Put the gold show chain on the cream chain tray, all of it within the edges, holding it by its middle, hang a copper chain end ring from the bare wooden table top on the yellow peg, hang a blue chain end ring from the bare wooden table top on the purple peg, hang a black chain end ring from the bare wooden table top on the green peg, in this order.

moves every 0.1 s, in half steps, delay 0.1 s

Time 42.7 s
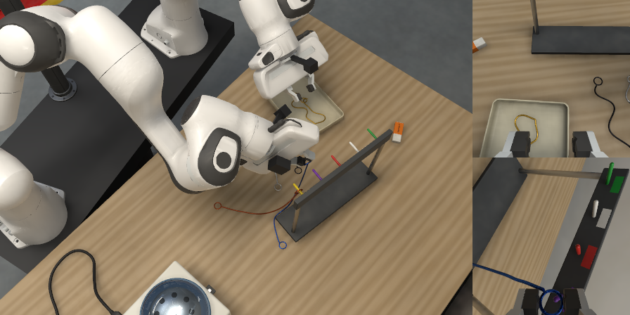C563 R531738369583554487554416497019e405669401 L535754423547564439421500439033e502672552

hold
hold
hold
hold
hold
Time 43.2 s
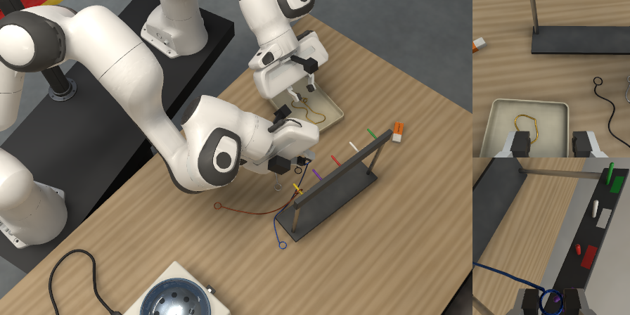C563 R531738369583554487554416497019e405669401 L535754423547564439421500439033e502672552

R502500498
R503500494
R507502489
R511504485
R514504481
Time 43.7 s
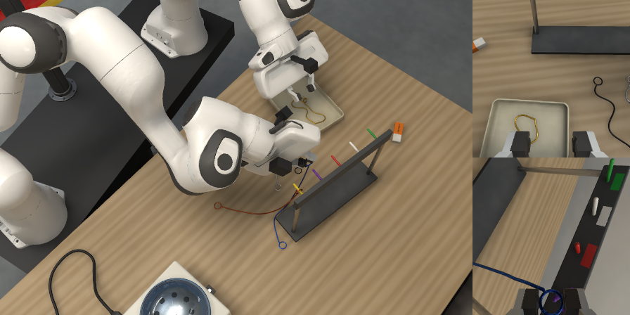C563 R532738368583554487554416497019e406670400 L535754423547564439421500439033e502672552

R514504481
R514506483
R513504485500500500500
R509504487
R505502491500500500514
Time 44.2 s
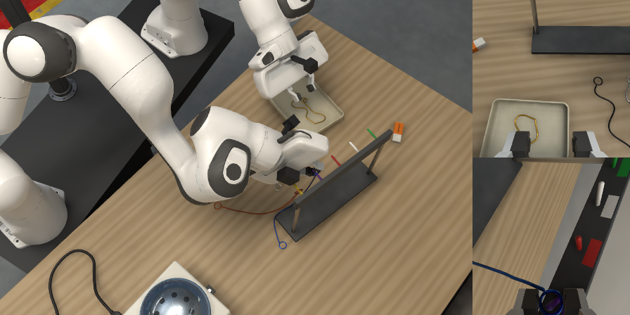C563 R536740363583554487554416497019e410671397 L535754423547564439421500439033e502672552

hold
hold
hold
hold
hold
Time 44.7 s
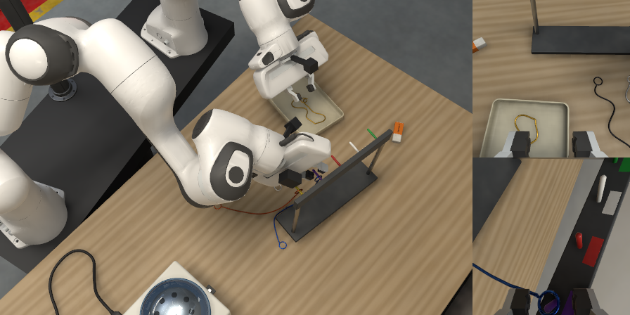C563 R536740362583554487554416498033e411672396 L535754423547564439421500439033e502672552

hold
hold
hold
hold
hold
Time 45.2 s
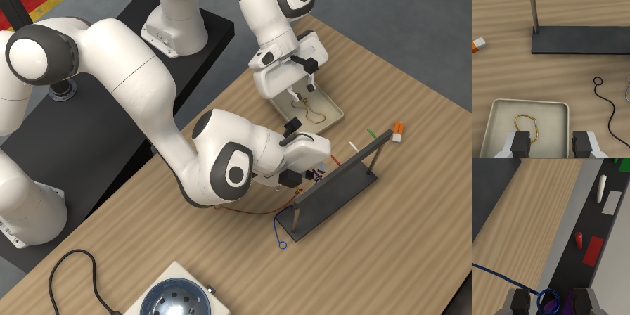C563 R536740362583554487554416497033e411672396 L535754423547564439421500439033e502672552

hold
hold
hold
hold
R495498507
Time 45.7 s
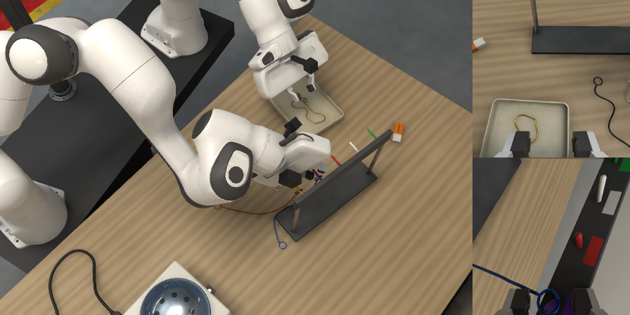C563 R536740362583554487554416497033e411672396 L535754423547564439421500439033e502672552

R489498513
R478494520506504499500
R466490521512512499500
R455486512522520496500
R449486497530526493500
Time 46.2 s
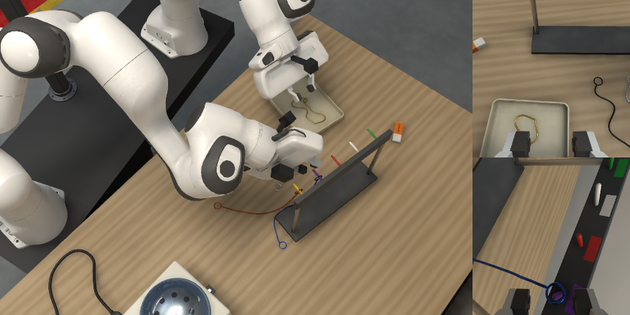C563 R531738365583554487554416491033e406669399 L535754423546564439421500439033e502672552

R447482473535532493500
R446482463539536492540 L500500498
R447484453539536492540 L497506490500502500500
R449484450539536492540 L494514478
R453484448542538494540 L490526459502502500500
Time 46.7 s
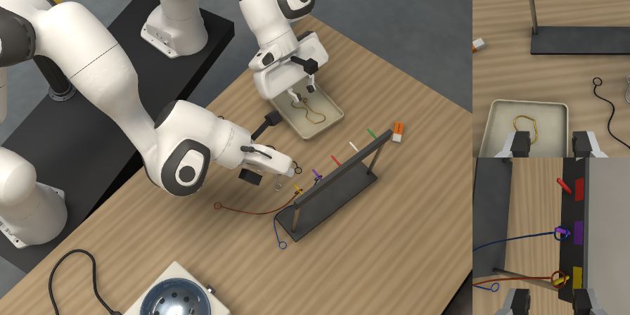C563 R517734359582554481539423449033e394660399 L534754422546564439420500440033e503673551

R453484446542538494540 L487538441504504502500
R453484444541536492524 L485548427504506502500e558540434
R455482446541536492500 L483556421502506502500
R457484444541538492500 L485566421502506502500
R455484444539536492500 L487568425502506502500
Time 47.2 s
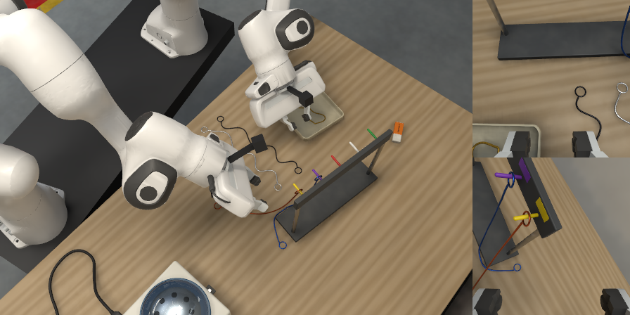C563 R504729344578558476510451414080e384649387 L531766405543566438418500443033e516682536

R457484448539534492500 L492566440502504502500
R459486446539536492500 L496560454502502502500
R461488449536534495500 L499546470
R466488457532528495500 L501530484500502500500
R473490466524520496500 L501514494
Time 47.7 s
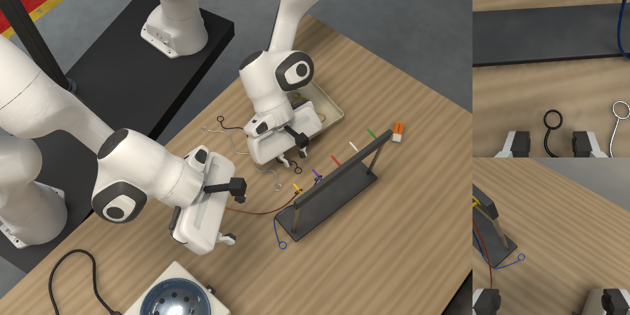C563 R492725329573562473476487404080e372642374 L529783390539568438416500446033e525696520

R484494479514514499500
R493496491506506499500
hold
R500502498500500500500
R502500502
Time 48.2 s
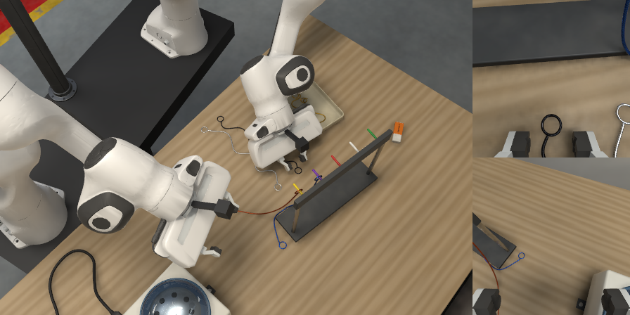C563 R487724324572564473465500406080e367641369 L529785389539568438415500447033e526697519

hold
hold
hold
L503502492
L507506485
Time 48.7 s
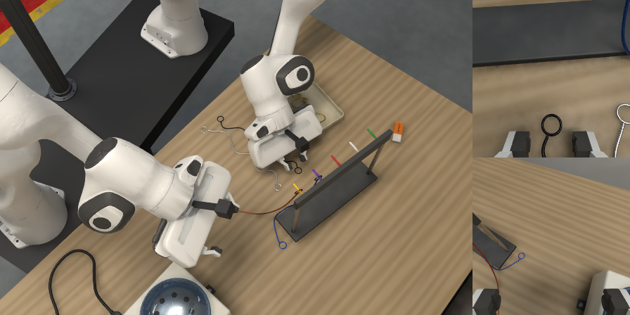C563 R488724324572564473465500406080e367641369 L529785389539568438415500447033e526697519

L509512485
L509514489
L503510494
L500506498
hold
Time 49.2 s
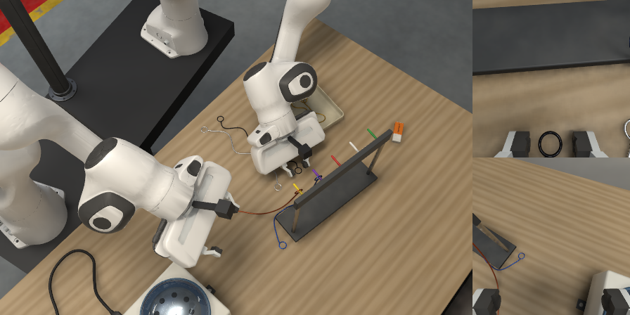C563 R488724324572564473465500406080e367641369 L531787386539568438415500447033e527700516

L500502500
L500502500
L500502500500500500494
hold
hold
hold
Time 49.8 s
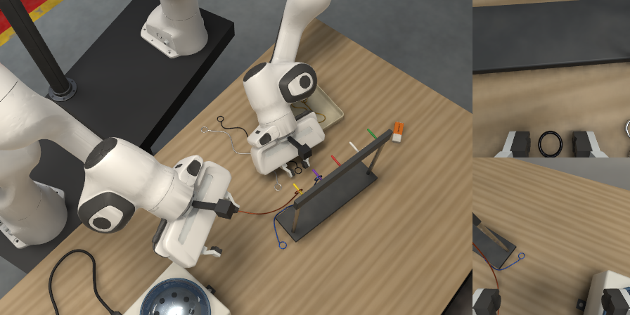C563 R488724324572564473465500406080e367641369 L531788386539568438415500447030e527701516

L502502500500500500494
hold
L502502500500500500494
hold
hold
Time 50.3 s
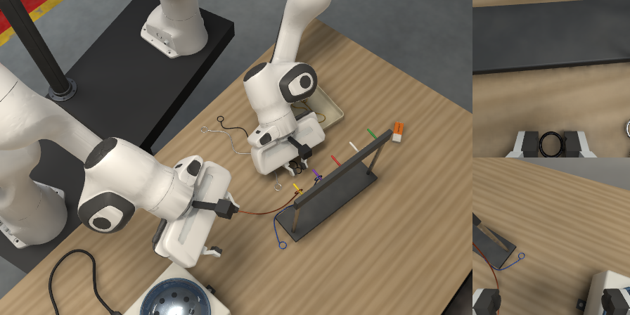C563 R488724324572564473465500406080e367641369 L531788386539568438415500447019e527701516

hold
L500494500500498500494
L500486500
L500472502
L502462504500502498500
L504454504501508494500
L506452503503516486500
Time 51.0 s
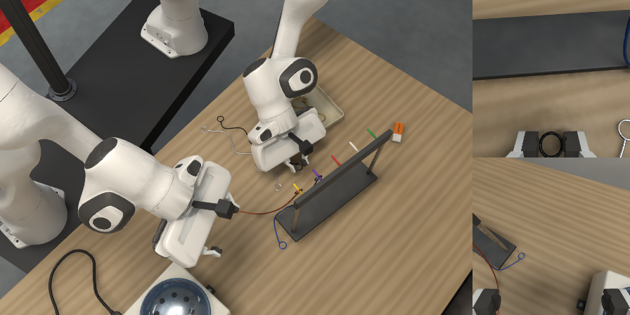C563 R488724324572564473465500406080e367641369 L532782386540567438415500447019e526696517

L513452507504522478500
L515454509503528470500
L517454508505534465500e485468515
L519456512505536465500e483470516
L521456514505538463500e483468512
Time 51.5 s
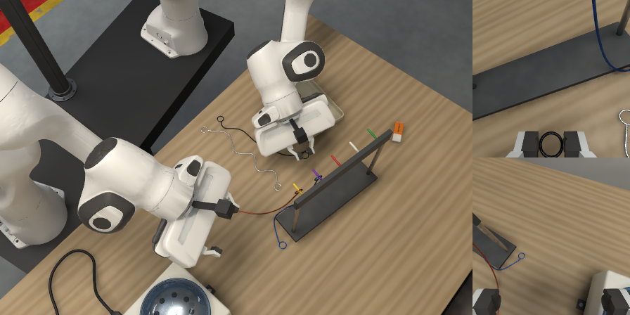C563 R488724324572564473465500406080e367641369 L534770388540561432408520465019e521685520

L523456512504538461500e485474513
L523456512507538463500e494492521
L523458514507536463500e501508530
L525460514505536463500e505516530
L527462514503536464500e506518526
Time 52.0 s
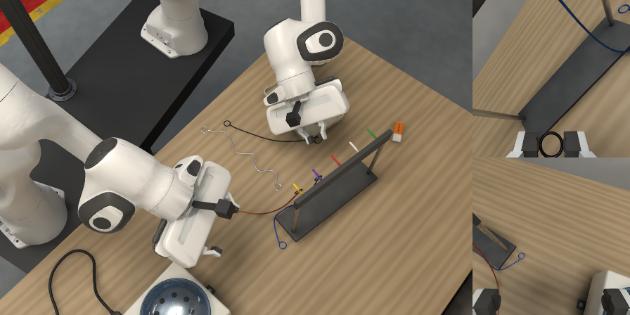C563 R488724324572564473465500406080e367641369 L541757392532552421418557504019e518680525

L529462513503536464500e506518520
L529462511505538463500e507516513
L531462511505538463500e504508502
L531464509505536463500e503502492
L533466505505536465500e502498480
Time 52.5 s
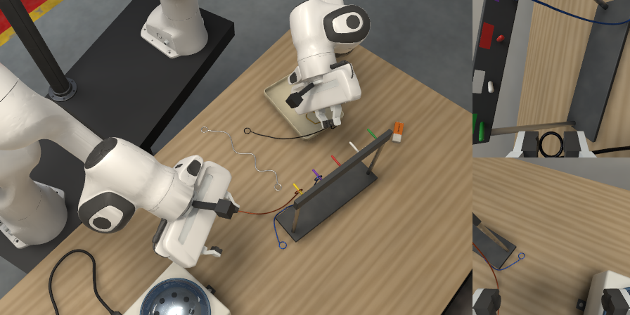C563 R488724324572564473465500406080e367641369 L547747395521547414447579530019e519683529

L534468501505536465500
L535474493503532468500
L533482485503528472500
L528492477502520480500e505504447
L522498474501512488500
